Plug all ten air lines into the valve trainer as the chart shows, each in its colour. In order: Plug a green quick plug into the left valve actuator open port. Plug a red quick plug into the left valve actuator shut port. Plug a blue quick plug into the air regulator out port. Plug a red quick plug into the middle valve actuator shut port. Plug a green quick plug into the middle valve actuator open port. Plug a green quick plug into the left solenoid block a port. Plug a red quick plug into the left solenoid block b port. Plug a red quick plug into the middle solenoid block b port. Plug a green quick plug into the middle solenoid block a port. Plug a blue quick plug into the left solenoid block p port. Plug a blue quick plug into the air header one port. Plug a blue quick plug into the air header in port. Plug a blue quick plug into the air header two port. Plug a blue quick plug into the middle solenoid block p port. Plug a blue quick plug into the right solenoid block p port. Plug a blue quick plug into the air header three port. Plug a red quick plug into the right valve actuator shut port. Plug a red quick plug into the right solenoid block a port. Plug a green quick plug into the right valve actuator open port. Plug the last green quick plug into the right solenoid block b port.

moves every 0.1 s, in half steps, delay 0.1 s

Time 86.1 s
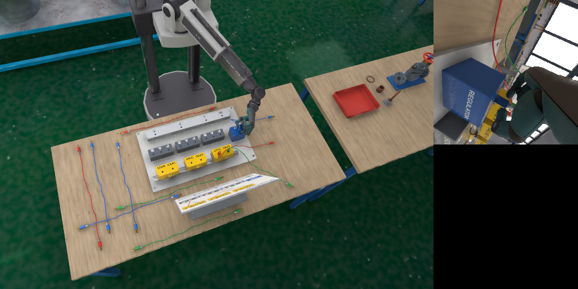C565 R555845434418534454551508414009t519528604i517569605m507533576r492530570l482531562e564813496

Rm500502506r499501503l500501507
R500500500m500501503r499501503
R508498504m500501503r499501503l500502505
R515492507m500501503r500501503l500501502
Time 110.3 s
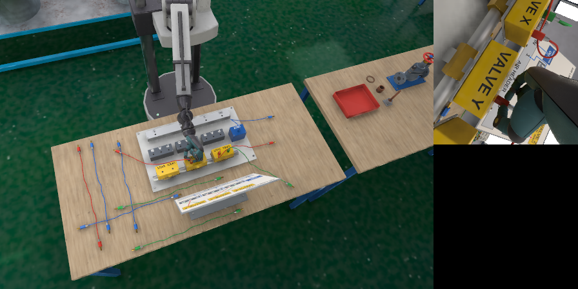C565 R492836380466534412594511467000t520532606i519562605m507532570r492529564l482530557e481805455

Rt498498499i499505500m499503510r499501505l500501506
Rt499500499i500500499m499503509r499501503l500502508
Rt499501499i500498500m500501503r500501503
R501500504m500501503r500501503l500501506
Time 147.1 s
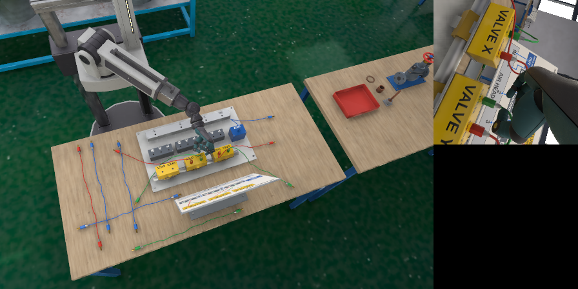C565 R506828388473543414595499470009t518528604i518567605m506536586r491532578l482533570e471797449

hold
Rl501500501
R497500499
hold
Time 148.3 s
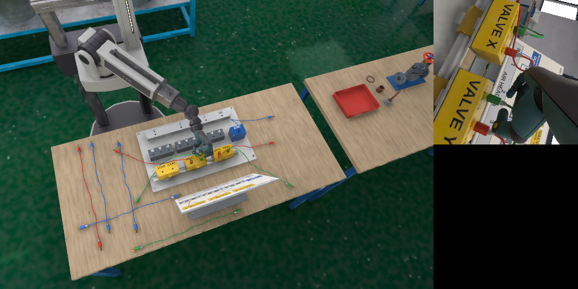C565 R504832384473544414595500470009t518528604i518567605m506536586r491532578l482532570e470799445

hold
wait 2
Rt500503500i501497499
Rt500505500i501495499
hold
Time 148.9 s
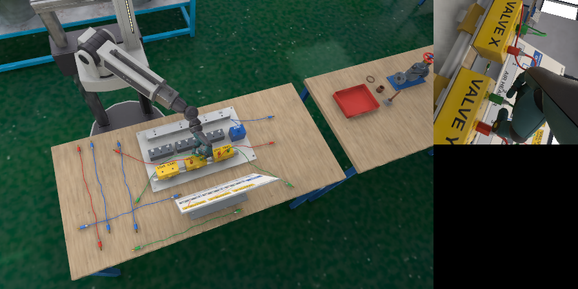C565 R504832383473544414595500470005t518531604i518565605m506536586r491532578l482532570e470799445

Ri500496499
Ri500496499
Rt499501500i500496499
Rt500502500i501496499
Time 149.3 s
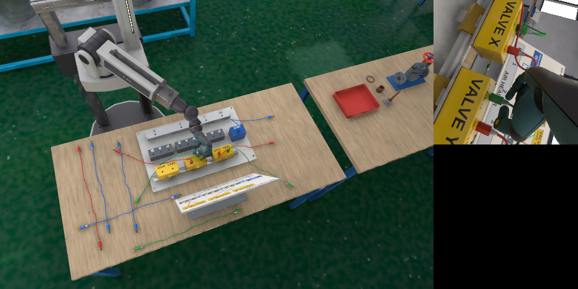C565 R504832383473544414595500470000t518534604i519560604m506536586r491532578l482532570e470799445

Rt500504500i501496499
Rt500504500i500499500
Rt500504500i499501501
Rt500503500
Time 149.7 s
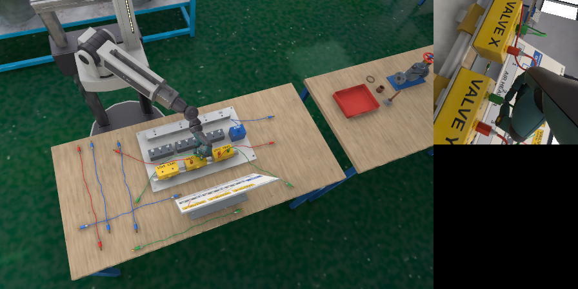C565 R504832383473544414595500470000t517538604i519558604m506536586r491532578l482532570e470799445

Rt500503500
Rt500501500
Rt501501498i501496498m500499499r500499499l500500499
Rt501504496i502493496m500498496r500499496l501499497
Rt501505496i502492496l501499496
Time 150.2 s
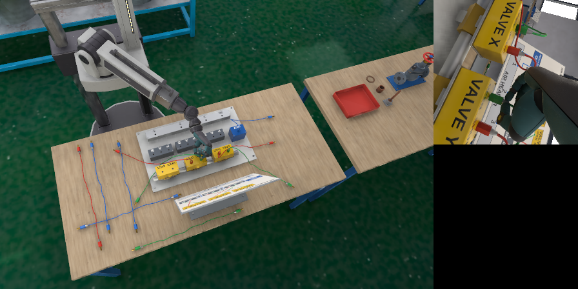C565 R504832383473544414595500470000t518539603i520557603m506536585r492531577l482532569e470799445

Rt500504497i500495497m500498496r500499496l502499496
Rt500506497i500494497m500498496r500499496l502499496
Rm500498496r500499496l501500496
Rt501508496m500499496r500499496l501499496
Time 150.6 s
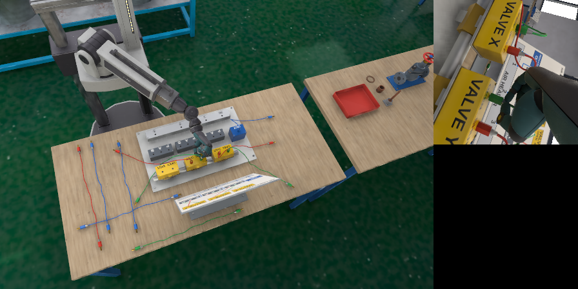C565 R504832383473544414595500470000t518539603i519556603m506533580r492530573l483531564e470799445

Ri502493496m500499496r500499496l501500497
R497502497t501509495m500499496r500499496l501500497
R497506497m500499496r500499496
R499512496i500492495m500499496r500499496l500500498
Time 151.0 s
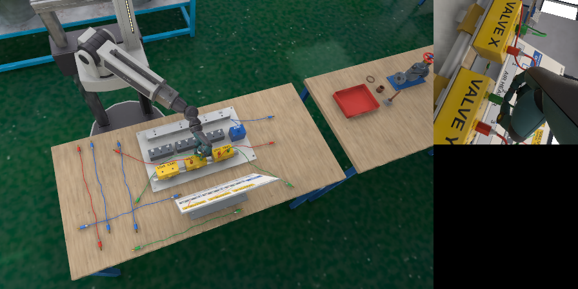C565 R504832384473544414595500470000t518540604i521557603m507532575r492529568l484531559e470799445

R499516496r500500496l500500498
R499514496m500500497r500500496
hold
R498508494
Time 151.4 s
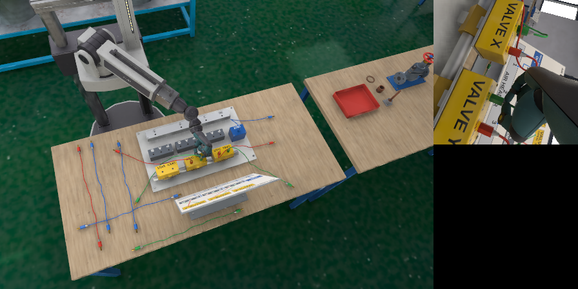C565 R504833384473544414595499470000t516540604i519556603m507532571r492529565l483531557e470800445

R496502495m500501498r500500498
R496498495
R496494495
hold
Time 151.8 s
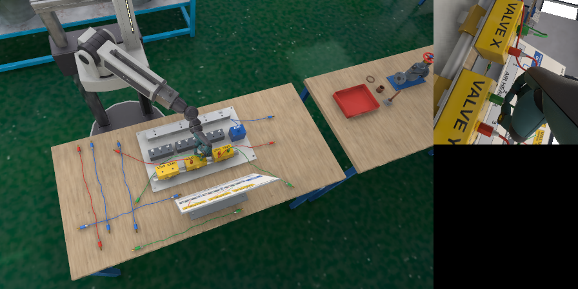C565 R504833384473544414595500470000t517540604i519556603m507532570r492528565l483531557e470800445

R497496497
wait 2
R499498496t501505497i501496498
Rt500501500i500499500r500500499
Rt500499500i500501500r500500501
Rr499500500
Rt500498500i500502500r500500499
Rt500498500r500500499
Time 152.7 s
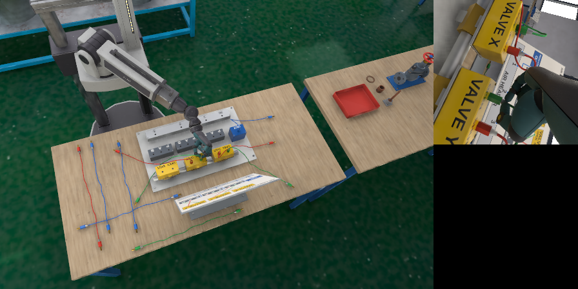C565 R504832383473544414595500470000t518539604i519557603m507533570r492528565l483531557e470799445

Rt500495500i499505502
Rt499494500i498508502m500501507r500500503l499501504
Rt499494500m500501506r499502506l500500505
Ri499503501m500502511r499502508l500501509
Rt500498500m500502506r499501505l500500505
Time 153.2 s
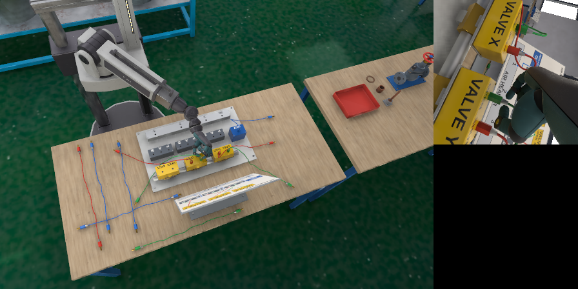C565 R504832383473544414595500470002t517532604i518565605m507533575r492529569l483531561e470799445

Ri500499500m500503505r500501503
R498498501m500501503r500501503l500500504
R501494508m500501503r500501503l500500504
R504488518r500501503l500501504
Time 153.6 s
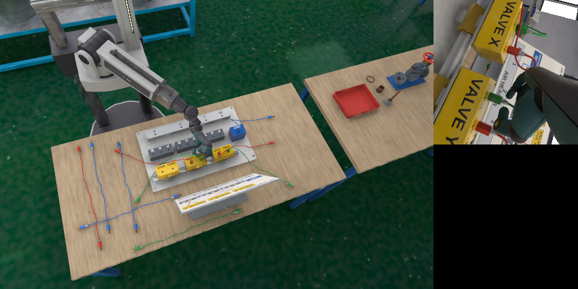C565 R504832384473544414595500470004t518531604i518565605m507536582r492531575l482531567e470799446

R508482527m500501503r500500502
R509476531l500501502
R510466533l500501502
R508468527m499500502
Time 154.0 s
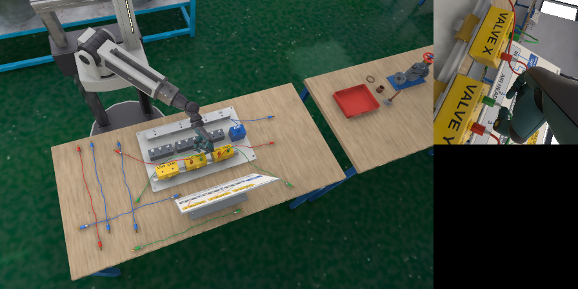C565 R506828390473544414595500470005t518531604i518565605m507536585r492531578l482532570e471795451

R503482514
hold
hold
R503482497499500496500t500498500i500501500
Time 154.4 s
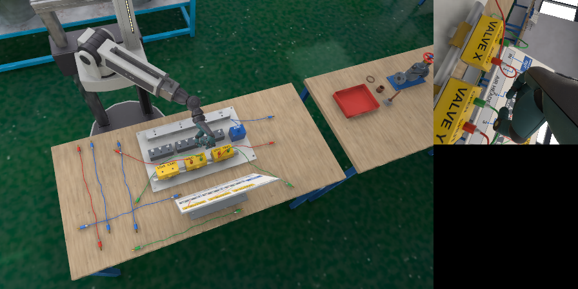C565 R507824393473544414595500470004t518531604i518564605m506536587r492531578l482532570e471793453

R506462494499502492500t500496500i500503500
R503446478504510482500t500497500
R497444456507522472500
R490454442509530467500
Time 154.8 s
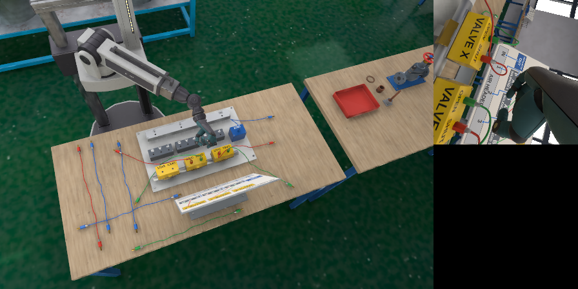C565 R508816390473548416593491465009t518528604i518567605m506536587r492531578l482532570e473786450

R486468437511532464500
R481480437512534464500
R480488437513534466500
R478494438513534466500
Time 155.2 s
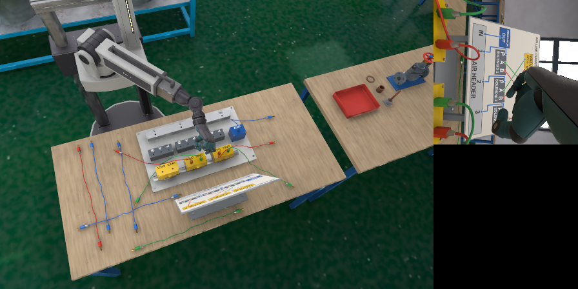C565 R504811378468562428577473443009t518528604i518567605m506536587r492531578l482532570e475781439

R474498439511536466500
R473502442512536468500
R474506446512536468500
R472508446509538467500
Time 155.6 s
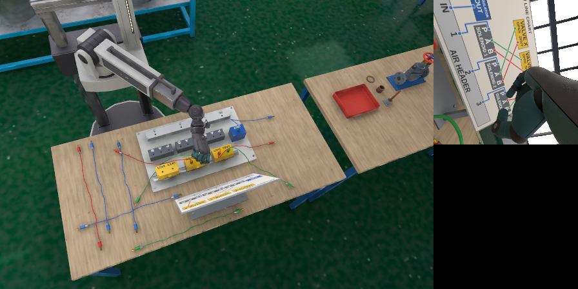C565 R499811367469576443552463423009t518528604i518567605m506536587r492531578l482532570e477778428

R470510447509538467500
R468512448510538469500
R470514451508538469500
R469516454506538470500
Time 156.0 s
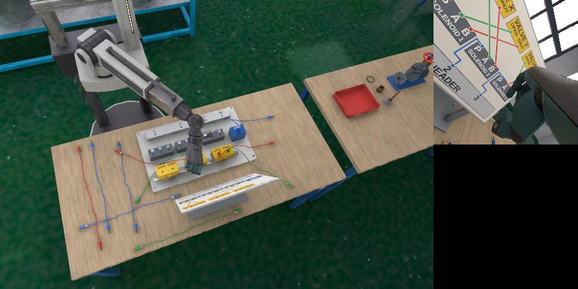C565 R493814356474586457519461410009t518528604i518567605m506536587r492531578l482532570e478778417

R465518455506540470500
R464518458506540470500
R462520459504540471500
R460522461502542471500
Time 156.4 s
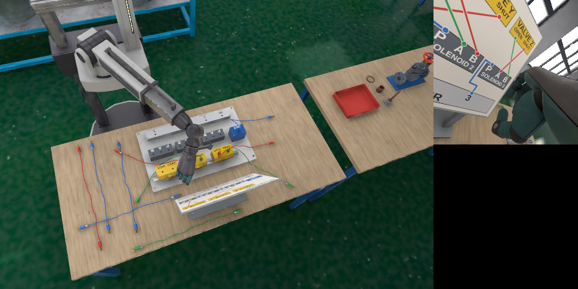C565 R486818348484593467484464408009t518528604i518567605m506536587r492531578l482532570e477779407

R459524462503544473500
R460524466503542473500
R457526469502542476500
R454528472500544477500
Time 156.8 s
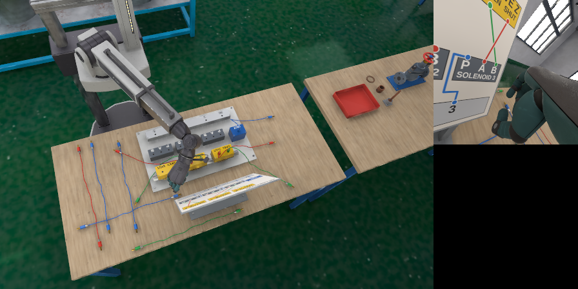C565 R478823341494596472450472418009t518528604i518567605m506536587r492531578l482532570e475781397

R452528473501546478500
R451530475501546478500
R449532478499546479500
R449532482498546482500
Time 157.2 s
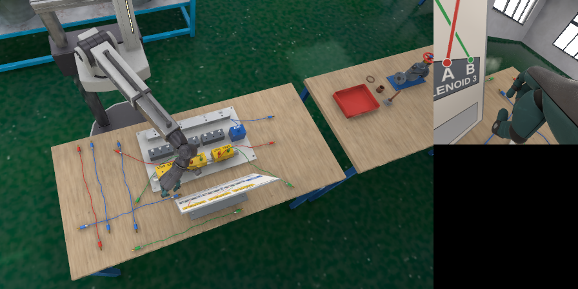C565 R468830336500596473422483440009t518528604i518567605m506536587r492531578l482532570e471784387

R445534484498548484500
R443536489499548485500
R442538491498548488500
R441538496498548488500
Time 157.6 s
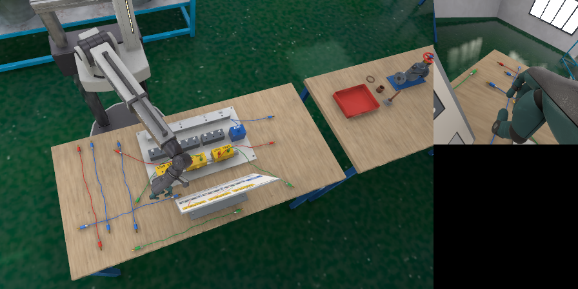C565 R457837333502595470405493471009t518528604i518567605m506536587r492531578l482532570e466789379

R438540499497550491500
R436544506497550492500
R436548510498550494500
R435552515499550496500
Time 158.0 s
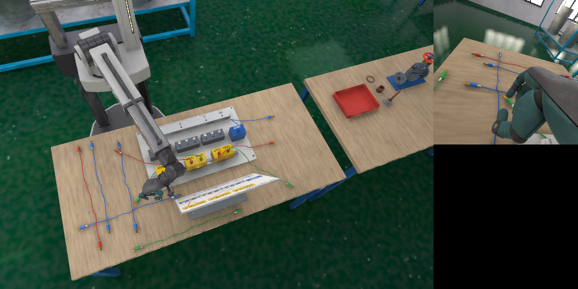C565 R444846334497594467400499507009t518528604i518567605m506536587r492531578l482532570e460796372

R434556517500550500500
R440560522501544504500
R451558522501534504500
R466550519504522505500
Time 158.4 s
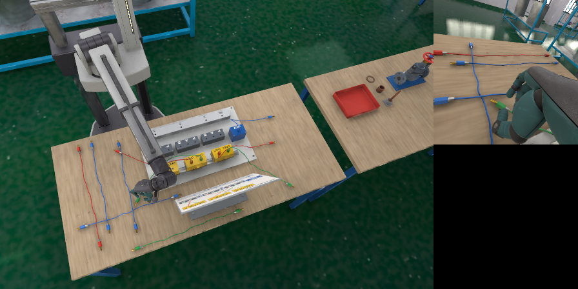C565 R431858339486594469408499539009t518528604i518567605m506536587r492531578l482532570e453807368

R479540514506512504500
R489522506
R496508501
hold
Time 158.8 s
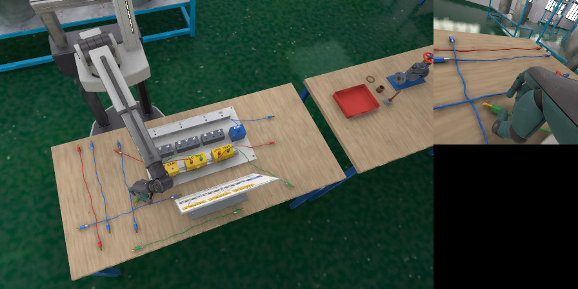C565 R427865342482594472411496546009t518528604i518567605m506536587r492531578l482532570e451812367

hold
R501514496500494500500
R499528492500490500500
R500530494
